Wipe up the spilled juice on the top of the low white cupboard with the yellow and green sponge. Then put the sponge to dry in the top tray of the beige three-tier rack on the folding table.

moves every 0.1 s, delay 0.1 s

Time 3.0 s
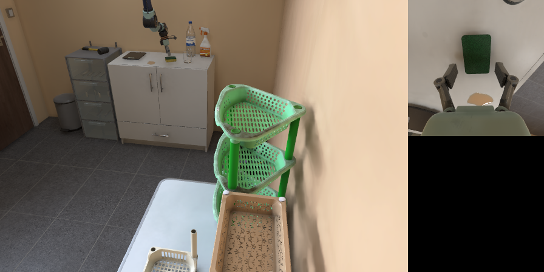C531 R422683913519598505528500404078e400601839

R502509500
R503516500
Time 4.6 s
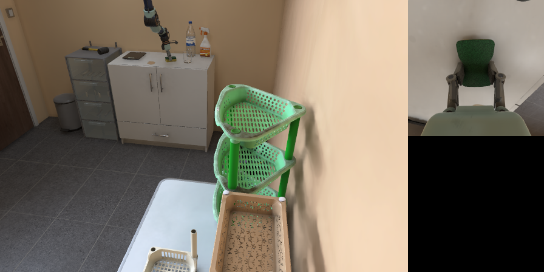C531 R424693914519598505528500404047e401600844

R500500499500499500500
R499498499500498500500
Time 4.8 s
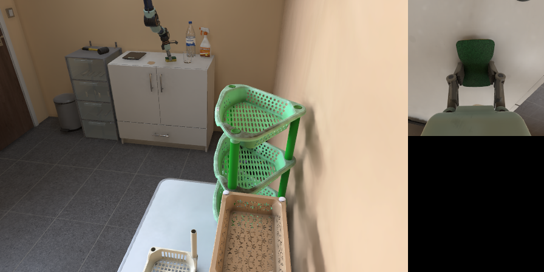C531 R424693914519598505528500404047e401600844

R498494498500494500500
R497489498500490500500
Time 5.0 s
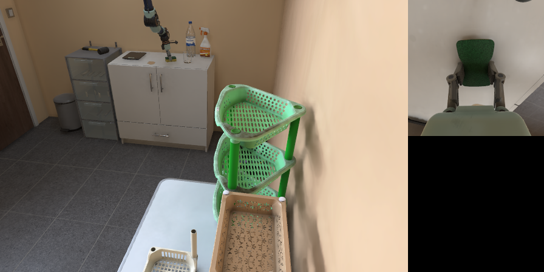C531 R424693914519598506530500405047e401600844

R496485498500486500500
R495484498500484500500
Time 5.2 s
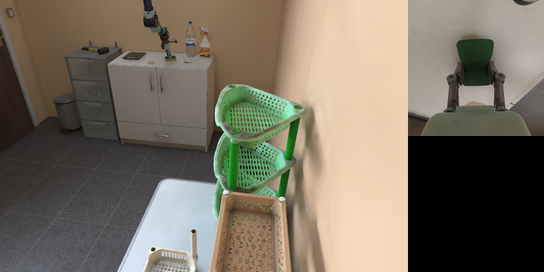C531 R424691913519598507537500407047e401601841

R493486496500483500500
R491489494500483500500
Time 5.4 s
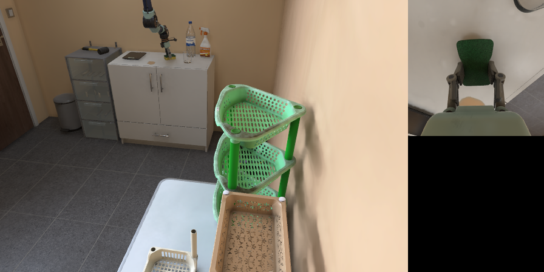C531 R423687913517598509548500412047e400602837

R488492493500482500500
R487496493500482500500
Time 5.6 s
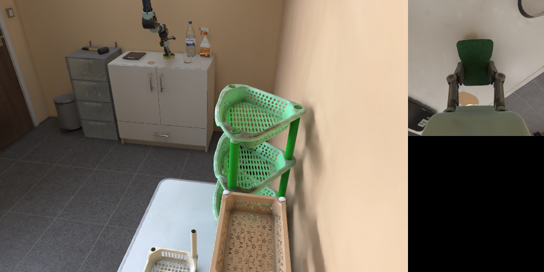C531 R421684911516598512559500419047e399602833

R485499492500483500500
R483501490500482500500
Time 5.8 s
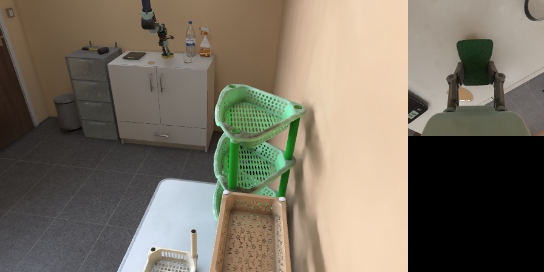C531 R418683910515598514569500428047e398603830

R482503489500483500500
R482505489500483500500
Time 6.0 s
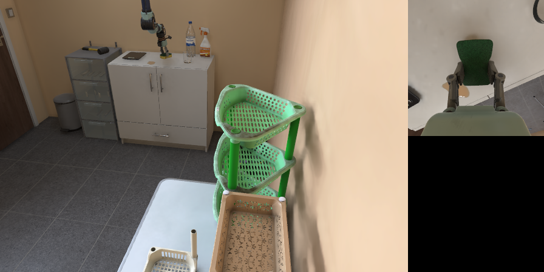C531 R414683908513598516578500438047e398603826

R481505490500483501500
R481505489500482501500
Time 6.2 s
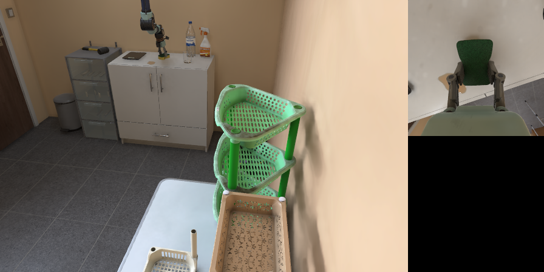C531 R410684905511598517586499448047e397603823

R482505489500483500500
R483505490500484500500
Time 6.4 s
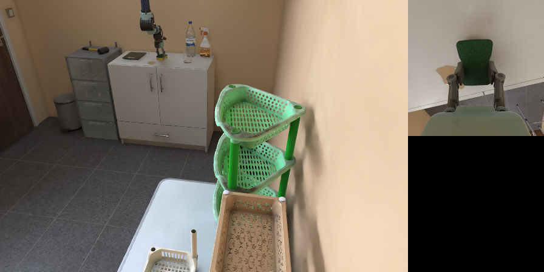C531 R406685903508598518592500460047e397603820

R485504492500487500500
R489503494500490501500
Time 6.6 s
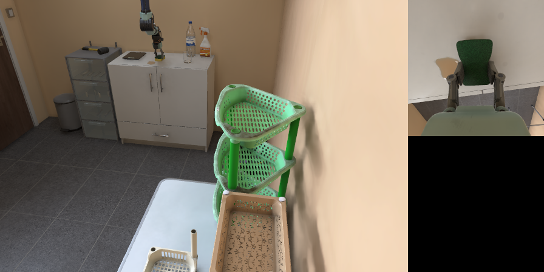C531 R402686901506598519596499472047e397603818

R494501496500494501500
R497500498500497500500
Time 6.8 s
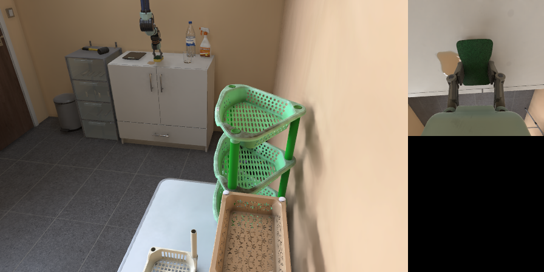C531 R400687899504598519598500480047e397603816

hold
hold
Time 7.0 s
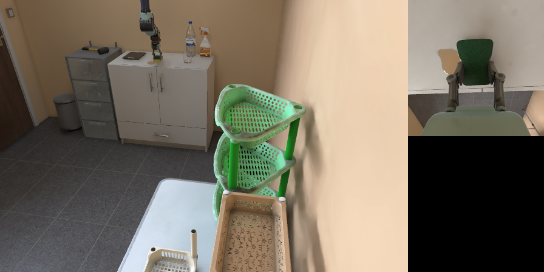C531 R399687899504598520598500482047e397603816

hold
R499503500
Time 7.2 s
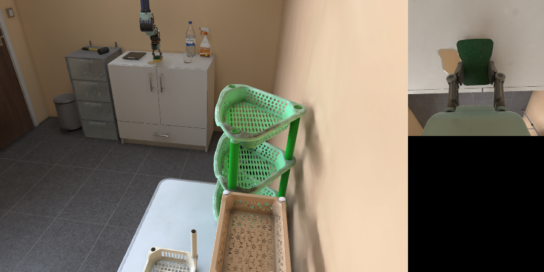C531 R399687899504598520598500482047e397603816

R497507500
R494513500
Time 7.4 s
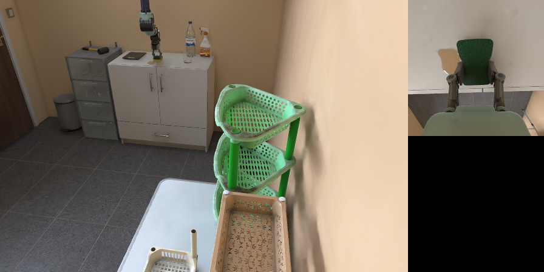C531 R399688899504598519598500482047e397603816

R490517500
R485514502
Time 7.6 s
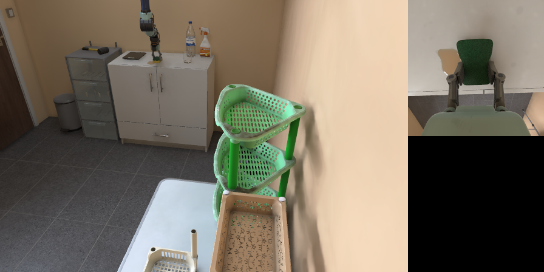C531 R397690899504598519598500482047e397603817

R481508503
R477505503
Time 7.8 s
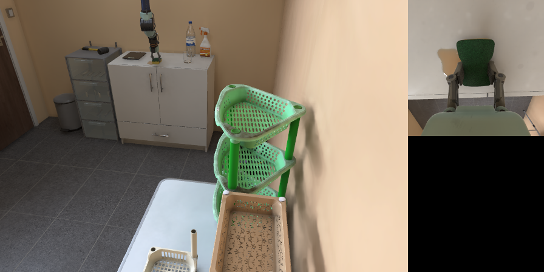C531 R395693899504598520598499482047e397603819

R474503504
R474502504
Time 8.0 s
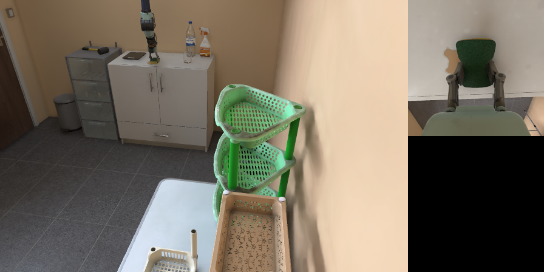C531 R390694900505598520598499482047e397603821

R474501504
R475502502
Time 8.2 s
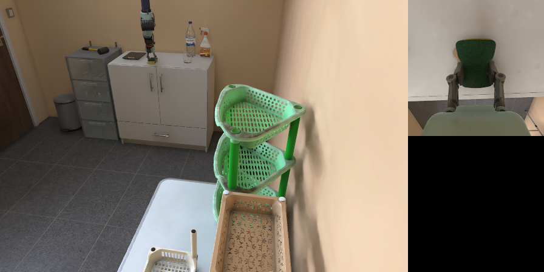C531 R385694901505598520598499482047e397603823

R476502500
R481501491
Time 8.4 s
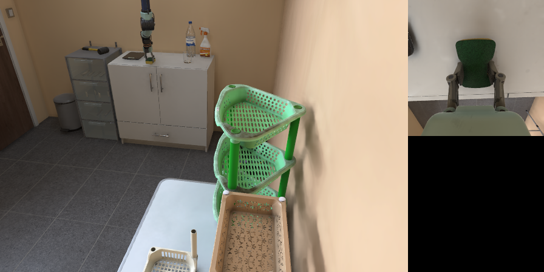C531 R379694902505598520598499482047e396603825

R488501484
R499502480
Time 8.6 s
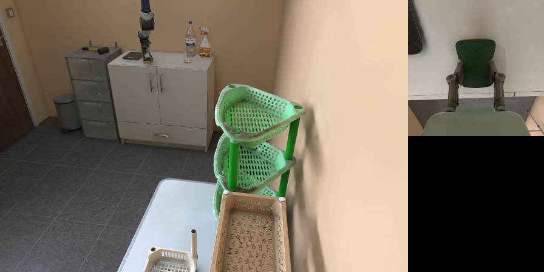C531 R375694901505598520598499482047e396603825

R510502481
R518502485
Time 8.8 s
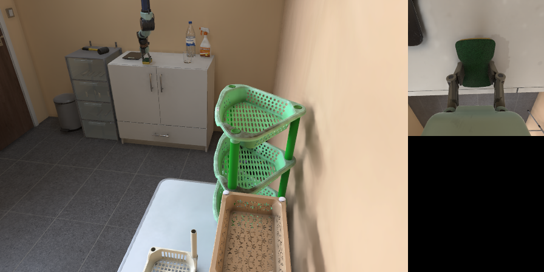C531 R374694897504598520598499482047e397603821

R523502490
R526502493
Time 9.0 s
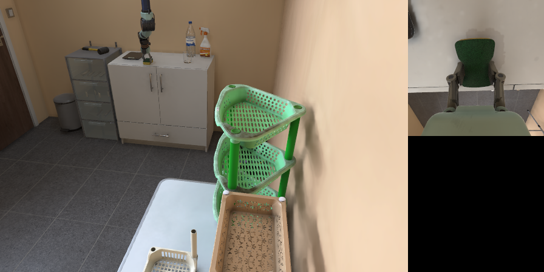C531 R378694894504598520598500482047e398603818

R527502494
R526502494
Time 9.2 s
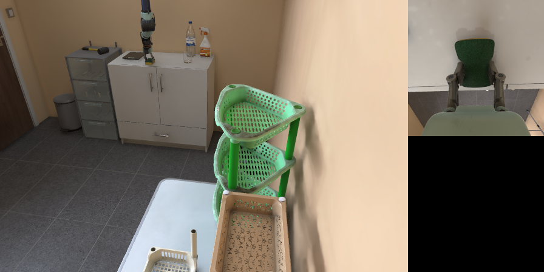C531 R383694893503598520598500482047e399603815

R526500494
R527494493
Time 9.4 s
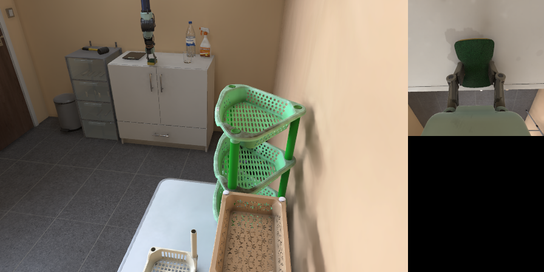C531 R388694892503598520598501482047e399603813

R528486493
R527476489
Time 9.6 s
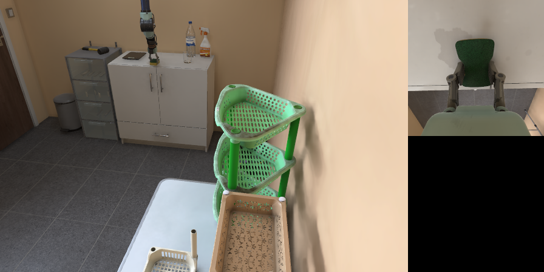C531 R394693891503598520598500482047e398603811

R526469484
R526468476
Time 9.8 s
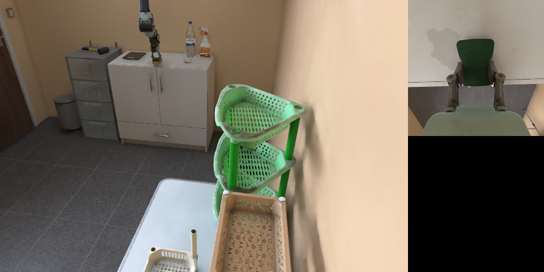C531 R399688889503598520598500482047e397602807

R525470473
R522475474
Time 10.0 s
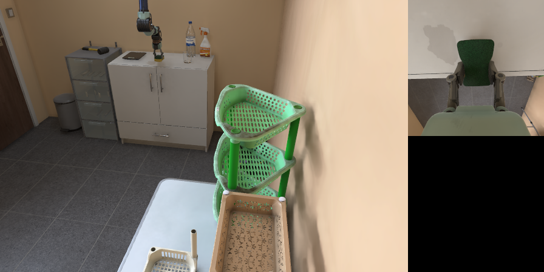C531 R405681884503598520598501482047e395601800

R516481480
R510488487
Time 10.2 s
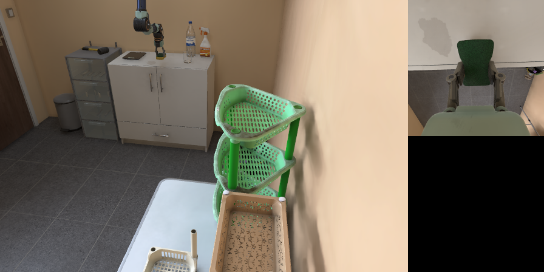C531 R410675878503598520598501482047e391599795

R505494493
R502498498
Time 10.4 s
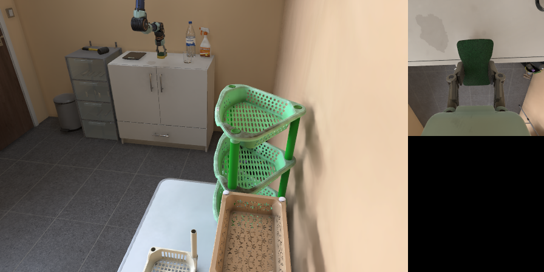C531 R412672875503598520598500482047e388598793

hold
hold
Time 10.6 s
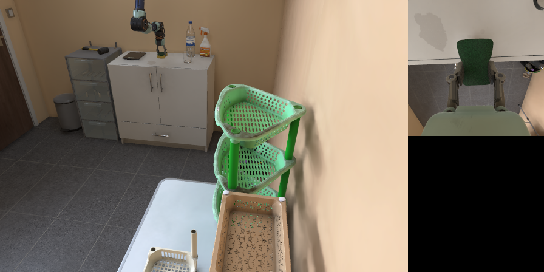C531 R413672875504598520598500482047e388598792

hold
B498500500
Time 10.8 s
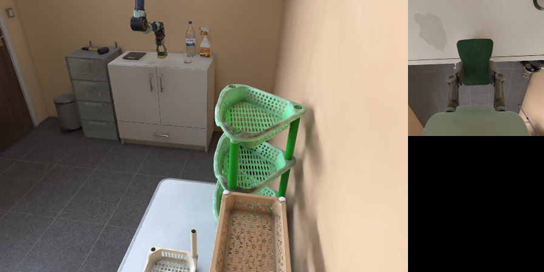C531 R413672875504598519598500482047e388598792

B495499500
B492499500
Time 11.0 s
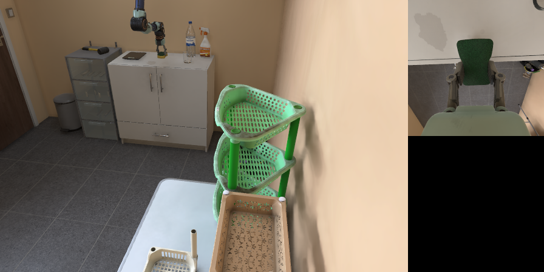C531 R413672875504598520598500482047e388598792

B489499500
B485498500
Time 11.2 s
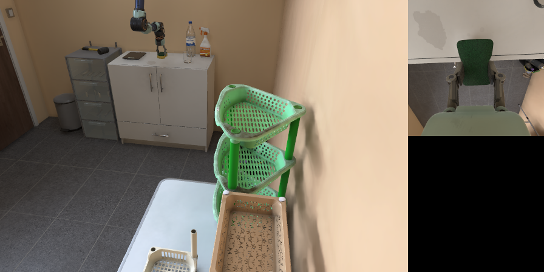C531 R413672873504598519598500482047e388598790

B481498500
B478497500
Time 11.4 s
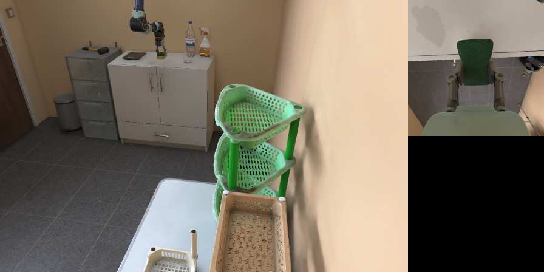C531 R412672870504598519598500482047e388598787

B475497500
R501500500 B472496500
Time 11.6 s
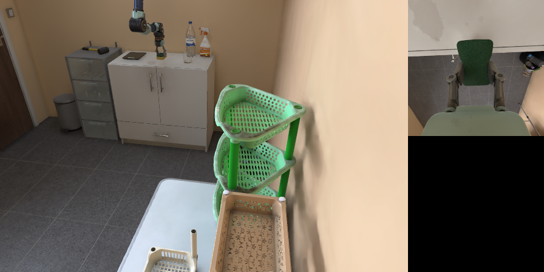C531 R412672865504598519598500482047e387598783

B469496500
B466496500
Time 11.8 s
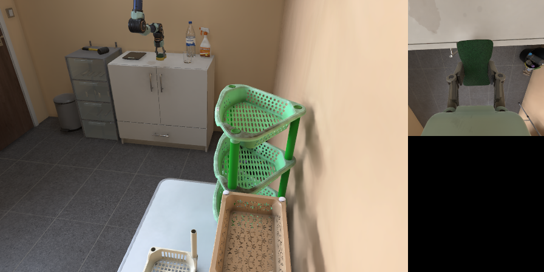C531 R412672859504598519598500482047e387598777

B463496500
B459495500
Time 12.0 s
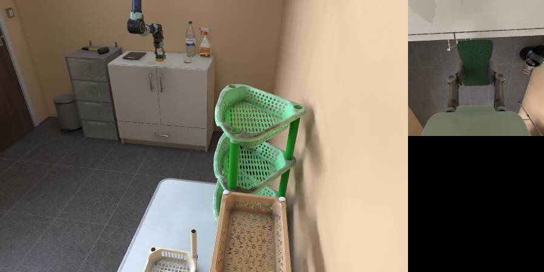C531 R412672852504598519598500482047e387598770

B457495500
B454494501
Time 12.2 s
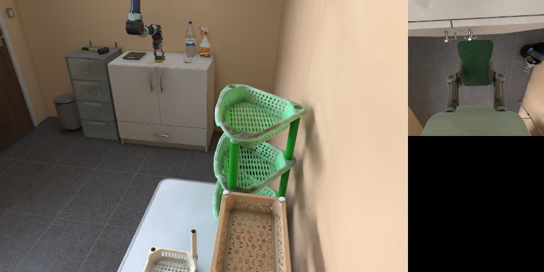C531 R411672843504598519598500482047e386598761

B452494501
B449494500
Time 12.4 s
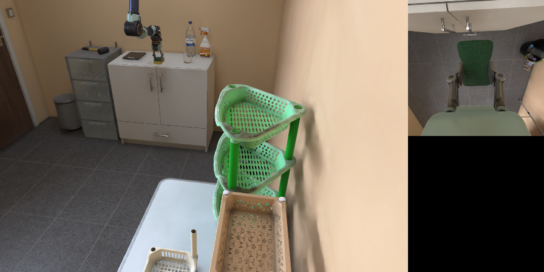C531 R410672833504598519598500482047e386598751

B447493500
B445493500
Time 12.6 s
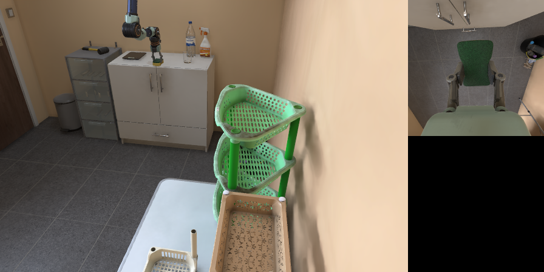C531 R410672822504598519598500482047e385598740

B442493500
B440493500
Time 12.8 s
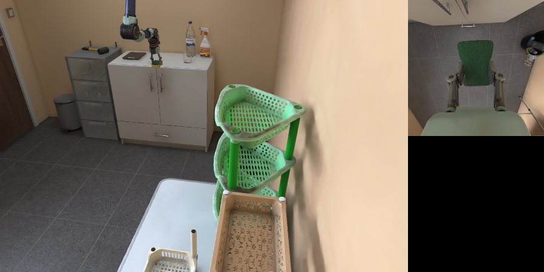C531 R409672810504598519598500482047e385598728

B437492500
B435492500
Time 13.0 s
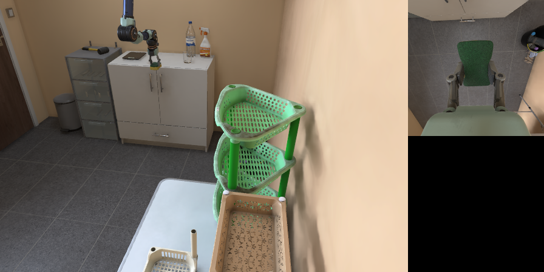C531 R408672797504598519598500482047e384598715

B433492500
B433492501
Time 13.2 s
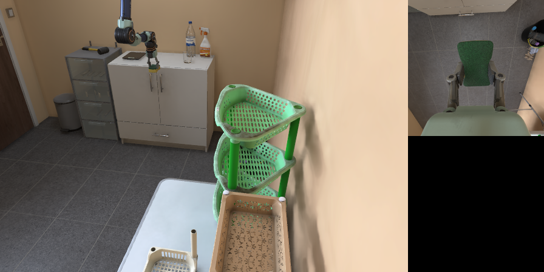C531 R408672783504598519598500482047e383598700

B432491501
R500500500 B430491500
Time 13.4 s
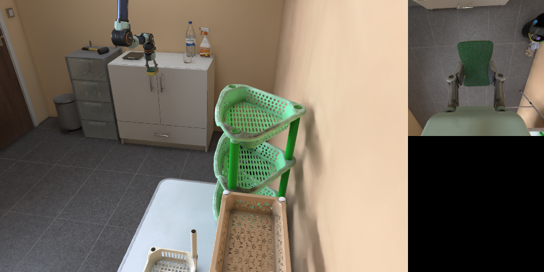C531 R407672768504598519598500482047e382598686

B429491500
B427491500
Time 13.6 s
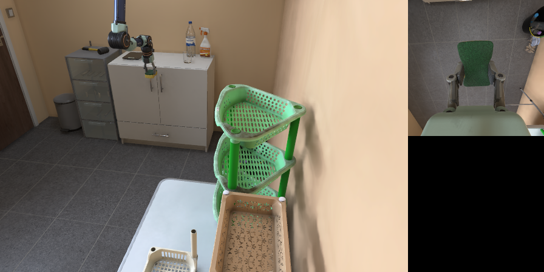C531 R406672753504598519598500482047e382598670

B427491500
B426491500
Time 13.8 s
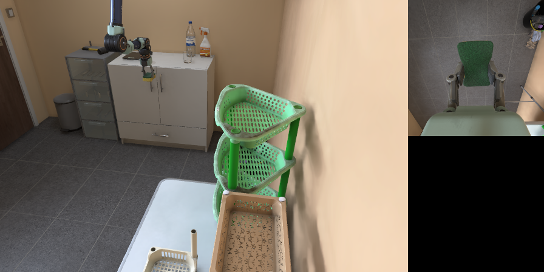C531 R405672737504598519598500482047e381598654

B424491500
B424491500
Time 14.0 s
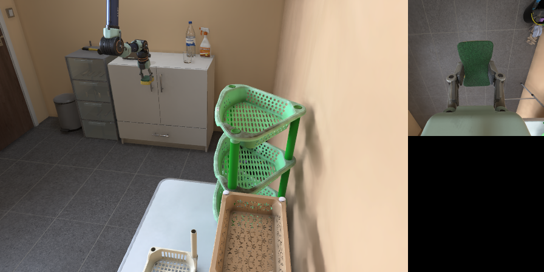C531 R405672721504598519598500482047e380598638

B424491501
B425491501
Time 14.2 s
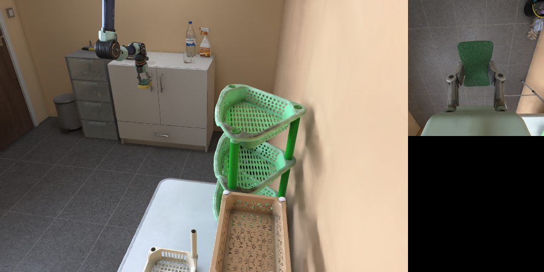C531 R404672704504598519598500482047e379598621

B424490500
B425490500
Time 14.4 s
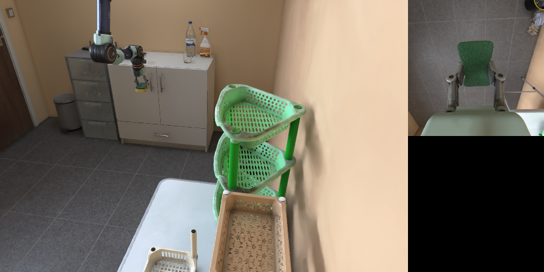C531 R403672687504598520598500483047e378598605

B425491500
B424491500
